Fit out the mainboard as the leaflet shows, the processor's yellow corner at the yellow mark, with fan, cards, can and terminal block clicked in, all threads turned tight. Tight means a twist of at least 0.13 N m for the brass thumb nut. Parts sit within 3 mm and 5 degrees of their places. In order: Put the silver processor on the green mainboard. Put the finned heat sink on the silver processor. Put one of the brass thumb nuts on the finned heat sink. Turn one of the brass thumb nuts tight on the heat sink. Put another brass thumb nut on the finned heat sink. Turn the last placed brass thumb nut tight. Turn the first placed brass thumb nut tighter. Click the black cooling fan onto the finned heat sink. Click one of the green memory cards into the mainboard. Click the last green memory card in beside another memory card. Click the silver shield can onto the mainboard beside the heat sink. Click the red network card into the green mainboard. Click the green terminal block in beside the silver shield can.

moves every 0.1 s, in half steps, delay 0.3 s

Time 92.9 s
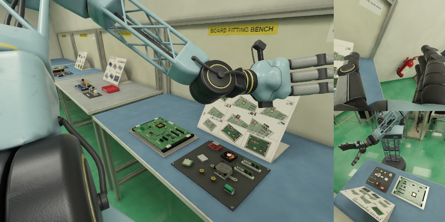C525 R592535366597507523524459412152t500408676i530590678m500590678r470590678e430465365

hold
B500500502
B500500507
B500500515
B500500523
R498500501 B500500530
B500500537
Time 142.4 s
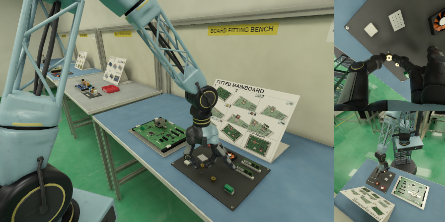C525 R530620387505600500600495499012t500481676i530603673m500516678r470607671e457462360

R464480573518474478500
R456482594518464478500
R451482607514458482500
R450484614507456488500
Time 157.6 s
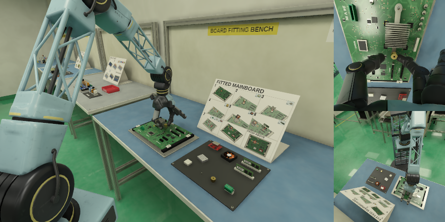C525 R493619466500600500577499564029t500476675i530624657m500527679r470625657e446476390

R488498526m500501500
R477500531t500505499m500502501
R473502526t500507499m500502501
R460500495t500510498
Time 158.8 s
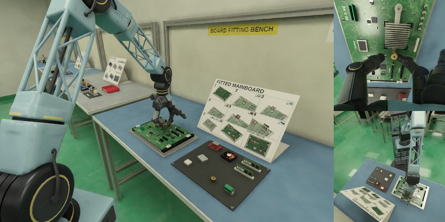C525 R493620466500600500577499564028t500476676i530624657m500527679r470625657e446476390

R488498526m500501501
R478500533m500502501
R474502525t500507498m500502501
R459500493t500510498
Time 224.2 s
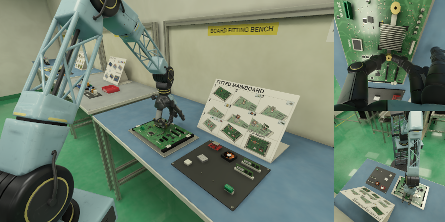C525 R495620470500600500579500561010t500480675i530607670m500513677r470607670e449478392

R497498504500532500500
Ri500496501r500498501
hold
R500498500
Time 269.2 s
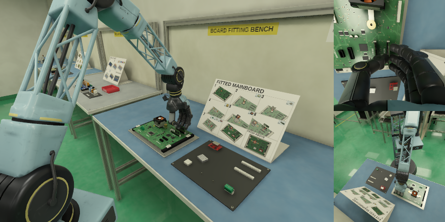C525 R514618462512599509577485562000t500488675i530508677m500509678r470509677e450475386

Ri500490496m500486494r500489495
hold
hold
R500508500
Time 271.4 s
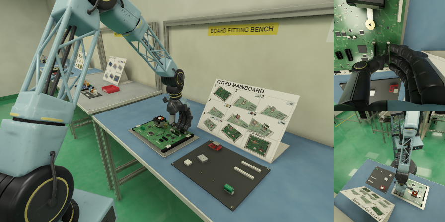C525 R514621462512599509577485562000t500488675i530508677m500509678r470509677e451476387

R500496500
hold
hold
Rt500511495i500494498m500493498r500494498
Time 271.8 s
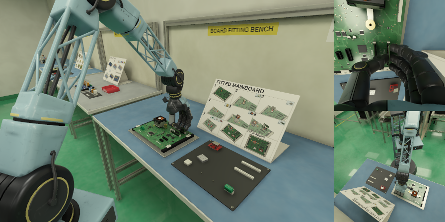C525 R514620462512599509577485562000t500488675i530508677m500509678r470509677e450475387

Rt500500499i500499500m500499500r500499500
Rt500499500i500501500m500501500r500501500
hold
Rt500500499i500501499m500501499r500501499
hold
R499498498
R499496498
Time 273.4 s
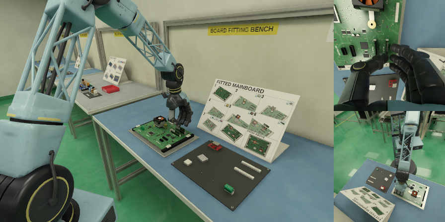C525 R514613462512599509577485562002t500486675i530511678m500511678r470512677e448473384

R503496492504498498500t500496500i500504500m500504500r500504500
R507488481509492496500t500493500i500507500m500508500r500507500
R511484464514480493500t500490500i500509500m500510500r500509500
R517486448518466487500
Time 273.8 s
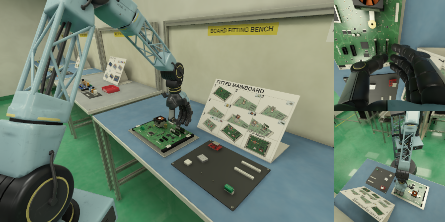C525 R514613462512599509577485562005t500485676i530513678m500513678r470513678e449472384

R525494431514454482500t500495500m500504500
R529496420503442479500
R532500414492436477500
R533504411485434478500
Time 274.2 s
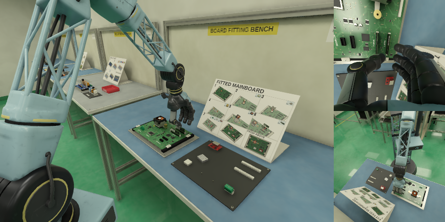C525 R517611454517596521563473572023t500476676i530521678m500522678r470522678e452465370

R533508411482434480500
R534510413480434481500
R534512418478436486500
R532514423474440497500
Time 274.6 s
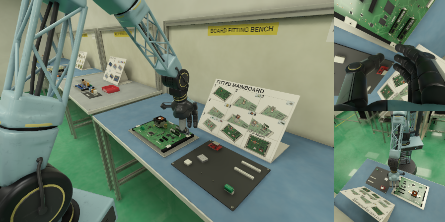C525 R523611436521595525520471594024t500475676i530522678m500523678r470523678e457462357

R531516430469446506500
R527516441467454515500
R524518453469464524500
R519522466475478523500
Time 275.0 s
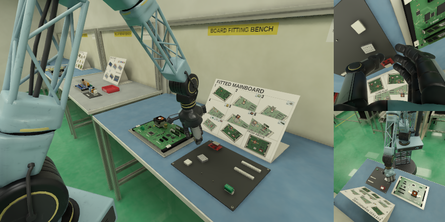C525 R530614419518597518475487596025t500475676i530522678m500523678r470523678e464462350

R511526481484490517500
R503516492
hold
hold
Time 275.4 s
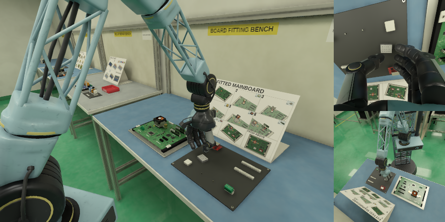C525 R534618410502600502455499589025t500475676i530522678m500523678r470523678e475467352

hold
R498510501
R498518501
R498524501
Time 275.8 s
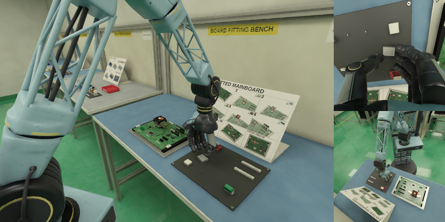C525 R534619409500600500454500589025t500475676i530522678m500523678r470523678e476467353

R500522500
R499520498
R500516500
R500510500
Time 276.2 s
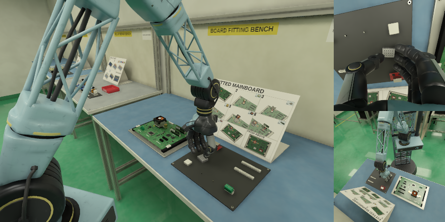C525 R534623410500600500455500589025t500475676i530522678m500523678r470523678e478469354

R500506500
hold
hold
Rt500501500i500498500m500498500r500498500
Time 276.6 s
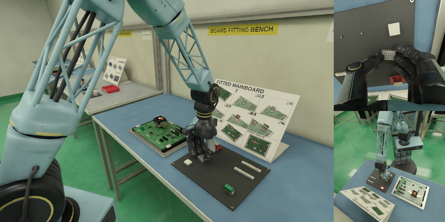C525 R534626409500600500455500589025t500475676i530522678m500523678r470523678e479470355

Rt500504500i500495500m500495500r500495500
hold
Rt500505500i500495500m500500499r500495500
Rt500505500i500495500m500500499r500495500
Rt500505500i500495500r500495500
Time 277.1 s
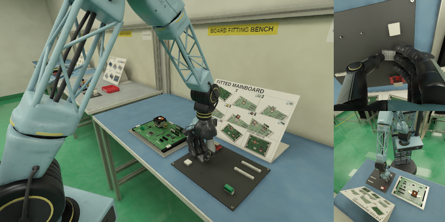C525 R534626409500600500454500589022t500476676i530519678m500521679r470519678e479470355

Rt500505500i500495500r500495500
Rt500505500i500495500r500495500
Rt500505500i500495500r500495500
Rt500505500i500494500r500495500
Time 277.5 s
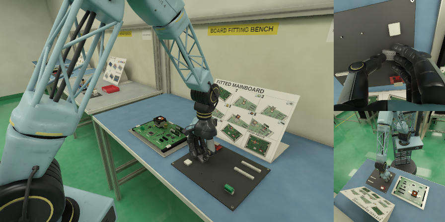C525 R534626409500600500455500589018t500481676i530514678m500521678r470514678e479470355

Rt500502499i500499499m500499500r500499499
Rt500505497i500498498m500496499r500498498
Rt500509496i500497498m500494499r500497498
Rt500510495i500497498m500493498
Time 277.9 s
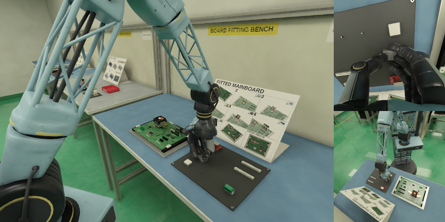C525 R534626409500600500454500589015t500484676i530508678m500522678r470509678e479470355

hold
hold
hold
R501500502
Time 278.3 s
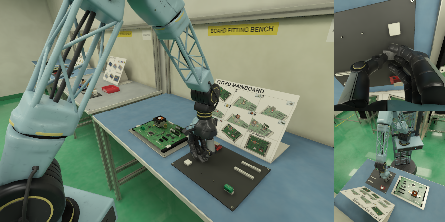C525 R534626409500600500454500589015t500485675i530506676m500523678r470506676e479470355

R501496502
R500490500
R500482500
R500474500
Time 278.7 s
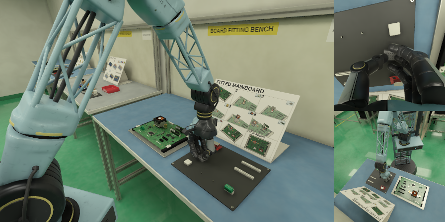C525 R534625410500600500454500589015t500486674i530505675m500524679r470506676e479470355

R500474500
R499482498
R500494500
hold
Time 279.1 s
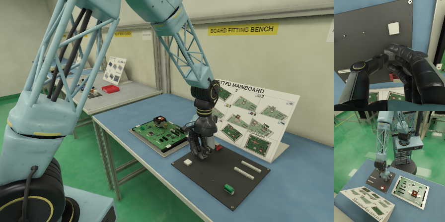C525 R534621409500600500454500589015t500486674i530505675m500525679r470506676e476468353

hold
R490486507505500496500
R476474516510500489500
R453468531520496477500
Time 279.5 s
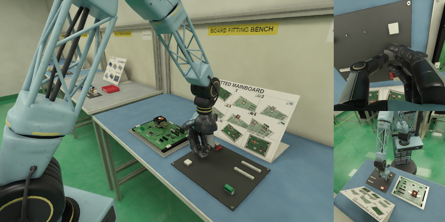C525 R534620410500600500454500589015t500486674i530505675m500525679r470506676e476468353

R434472547527494472500
R415476564526490476500
R405480574522490485500
R403486579513488494500
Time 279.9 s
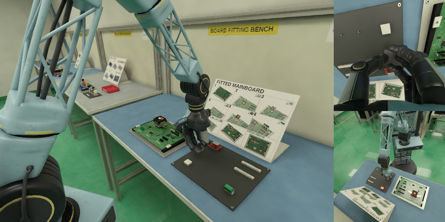C525 R526615416513598512452495588015t500487674i530505675m500525679r470506676e464461349

R402490582507488501500
R403494584504488503500
R403498584503488505500
R403504584495486509500i500499500m500493498r500499499
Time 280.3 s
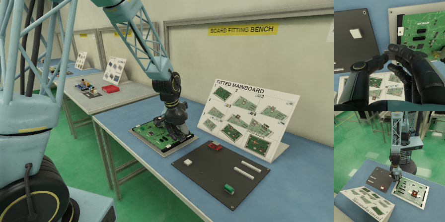C525 R507611432518595524445490583014t500487674i530505675m500524679r470506676e453458350

R406508582489488514500t500503500r500499500
R415516578476488520500t500492505i500504503m500503502r500503502
R428522567469490524500t500495505i500502503m500500502r500501503
R453530546474494519500t500497504m500498502r500501502
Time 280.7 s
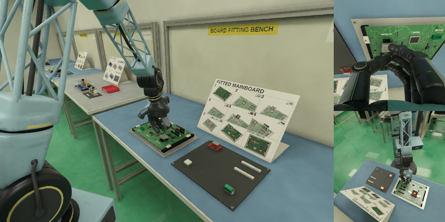C525 R487612449511597522439489578000t500493671i530505675m500516676r470505676e451461359

R476532525484498512500t500502501m500496500
R492520506m500495500
Rt500502500m500494500
hold
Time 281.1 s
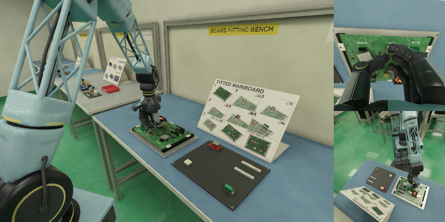C525 R475617459498600505436495577003t500489676i530507678m500515678r470507678e456468373

Rt500499500i500501500m500496500r500501500
R505494497499498498500t500496500i500505500m500500499r500505500
R511486490498496496500t500492500i500508500m500504499r500508500
R526478481494488492500t500490500i500511500m500508500r500511500
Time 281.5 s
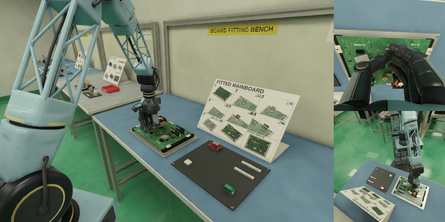C525 R475618459497600504436495577000t500490676i530507678m500511679r470507678e457469374

R543474469489480485500t500488500i500512500m500511500r500512500
R553478462483474479500m500509500
R555482458481474478500t500494500i500506500
R546494467482478482500
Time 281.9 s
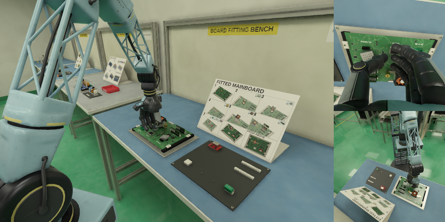C525 R480614455503600500430502572013t500481676i530517678m500517678r470517678e456467371

R534508477486486489500
R515514489
R505508496
R502500499499500498500
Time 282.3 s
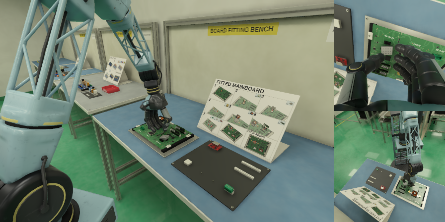C525 R490613448515598491421518559024t500476676i530523678m500523678r470522678e454467372

hold
hold
R500506500
R500514500497502499500
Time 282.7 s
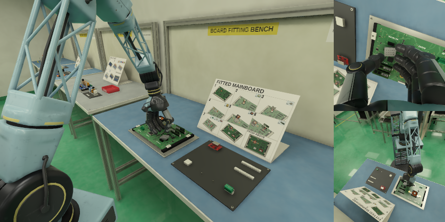C525 R491614448516598489421519558024t500475676i530523678m500523678r470522678e454468373

R501522502496502497500
R501526502
R500522500
R500516500
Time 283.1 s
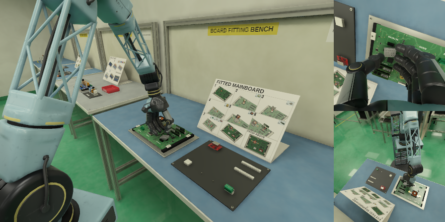C525 R491616448517598488422521559024t500475676i530523678m500523678r470522678e454469375

R498512501
R500508500
R500504500
Rt500501500i500499500r500499500
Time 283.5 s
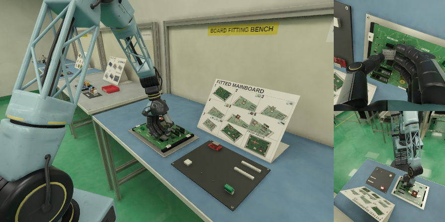C525 R491620448517598488422521559024t500475676i530523678m500523678r470522678e455470377

Rt500504500i500495500m500496500r500496500
Rt500506500i500494500m500495500r500495500
Ri500494500m500495500r500495500
Rt500506500i500494500m500495500r500495500
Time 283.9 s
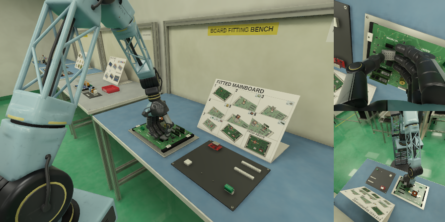C525 R491621448517598488422521559023t500476676i530522678m500522678r470521678e455471378

Rt500506500i500494500m500494500r500495500
Rt500506500i500494500m500499500r500495500
Rt500501500i500494500r500495500
Rt500501499i500494500m500500499r500495500
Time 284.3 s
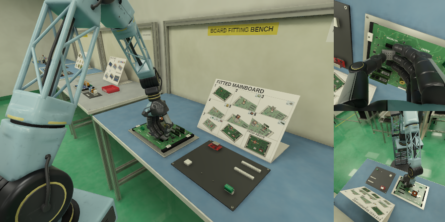C525 R491620448517598488422521559015t500481677i530515678m500518679r470515678e455470378

Rr500494500
Rt500506498i500499499m500496499r500499499
Rt500510496i500498498m500494498r500498498
Rt500514495i500496498m500492498r500497498
